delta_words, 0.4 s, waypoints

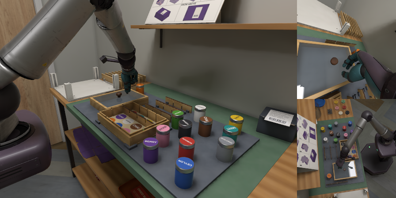R -109 301 884, 1 100 -2, -2 2 100, 11, tips 15 34 125, 24 60 125, 6 60 125, -10 40 66, -21 39 60. Base. Camera 394, 0 37 93, 100 1 0

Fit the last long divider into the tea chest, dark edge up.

R left 30 away 99 tipaway 1 ccw 29 tipleft 1 open 1t500500500i500500500m500500500l500500500 B500500500
